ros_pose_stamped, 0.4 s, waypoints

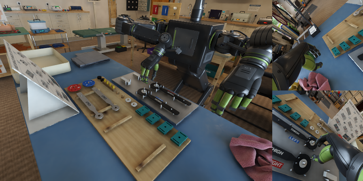R 391 15 84, 3 -1 -100, 100 1 3, 39, tips 15 20 124, 24 74 126, 6 74 126, -10 40 66, -21 39 60. L 479 392 181, 0 1 -100, -100 -1 0, 24, tips 15 -27 125, 24 -67 125, 6 -67 125, -10 -40 66, -21 -39 60. Base. Camera 890 456 440, -57 -62 -55, -76 65 4
right_pose: {position: {x: 0.3914, y: 0.0150, z: 0.0844}, orientation: {x: 0.704, y: 0.710, z: 0.008, w: 0.012}}
right_gripper: {position: 0.0389}
right_thumb: {thumb_x: 0.0150, thumb_y: 0.0198, thumb_z: 0.1243}
right_index: {index_x: 0.0242, index_y: 0.0737, index_z: 0.1256}
right_middle: {middle_x: 0.0062, middle_y: 0.0737, middle_z: 0.1256}
right_ring: {ring_x: -0.0096, ring_y: 0.0401, ring_z: 0.0660}
right_little: {little_x: -0.0210, little_y: 0.0390, little_z: 0.0597}
left_pose: {position: {x: 0.4787, y: 0.3919, z: 0.1807}, orientation: {x: -0.710, y: 0.704, z: 0.003, w: 0.003}}
left_gripper: {position: 0.0242}
left_thumb: {thumb_x: 0.0150, thumb_y: -0.0274, thumb_z: 0.1247}
left_index: {index_x: 0.0236, index_y: -0.0667, index_z: 0.1254}
left_middle: {middle_x: 0.0060, middle_y: -0.0666, middle_z: 0.1254}
left_ring: {ring_x: -0.0098, ring_y: -0.0402, ring_z: 0.0661}
left_little: {little_x: -0.0212, little_y: -0.0391, little_z: 0.0597}
base: {forward: 0.0000, left: 0.0000, turn_left: 0.000}

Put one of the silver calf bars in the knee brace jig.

right_pose: {position: {x: 0.5511, y: -0.0258, z: 0.0841}, orientation: {x: 0.704, y: 0.710, z: 0.009, w: 0.013}}
right_gripper: {position: 0.0393}
right_thumb: {thumb_x: 0.0151, thumb_y: 0.0195, thumb_z: 0.1251}
right_index: {index_x: 0.0242, index_y: 0.0736, index_z: 0.1256}
right_middle: {middle_x: 0.0062, middle_y: 0.0737, middle_z: 0.1257}
right_ring: {ring_x: -0.0097, ring_y: 0.0402, ring_z: 0.0660}
right_little: {little_x: -0.0210, little_y: 0.0386, little_z: 0.0600}
left_pose: {position: {x: 0.4784, y: 0.3920, z: 0.1808}, orientation: {x: -0.710, y: 0.704, z: 0.003, w: 0.002}}
left_gripper: {position: 0.0243}
left_thumb: {thumb_x: 0.0151, thumb_y: -0.0267, thumb_z: 0.1244}
left_index: {index_x: 0.0238, index_y: -0.0665, index_z: 0.1246}
left_middle: {middle_x: 0.0060, middle_y: -0.0669, middle_z: 0.1249}
left_ring: {ring_x: -0.0099, ring_y: -0.0395, ring_z: 0.0660}
left_little: {little_x: -0.0206, little_y: -0.0391, little_z: 0.0593}
base: {forward: -0.0001, left: 0.0000, turn_left: 0.000}
